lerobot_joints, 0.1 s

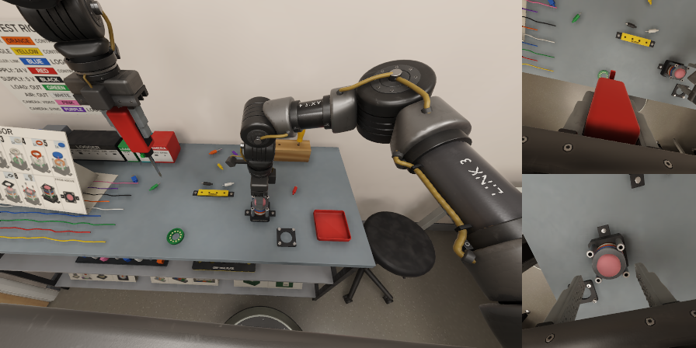R joints 97 -7 -111 83 -69 9 -91, 492 36 983, 0 0 -100, 100 4 0, 70. L joints 145 36 -131 113 -71 37 -20, 460 311 1246, -1 0 -100, 4 -100 0, 42. Torso joints 826. Base. Camera 128 7 1518, 64 5 -76, 7 -100 0
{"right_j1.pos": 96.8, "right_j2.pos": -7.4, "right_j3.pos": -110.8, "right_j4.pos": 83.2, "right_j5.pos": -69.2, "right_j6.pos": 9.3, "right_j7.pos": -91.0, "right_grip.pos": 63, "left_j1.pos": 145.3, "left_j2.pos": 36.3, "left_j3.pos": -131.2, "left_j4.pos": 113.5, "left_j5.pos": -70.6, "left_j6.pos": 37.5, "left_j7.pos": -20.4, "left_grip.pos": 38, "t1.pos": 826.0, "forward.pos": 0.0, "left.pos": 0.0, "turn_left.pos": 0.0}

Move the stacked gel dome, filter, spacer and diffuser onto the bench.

{"right_j1.pos": 96.8, "right_j2.pos": -7.3, "right_j3.pos": -110.7, "right_j4.pos": 83.6, "right_j5.pos": -69.2, "right_j6.pos": 8.9, "right_j7.pos": -90.7, "right_grip.pos": 63, "left_j1.pos": 145.4, "left_j2.pos": 36.4, "left_j3.pos": -131.2, "left_j4.pos": 113.5, "left_j5.pos": -70.7, "left_j6.pos": 37.6, "left_j7.pos": -20.4, "left_grip.pos": 29, "t1.pos": 826.0, "forward.pos": 0.0, "left.pos": 0.0, "turn_left.pos": 0.0}
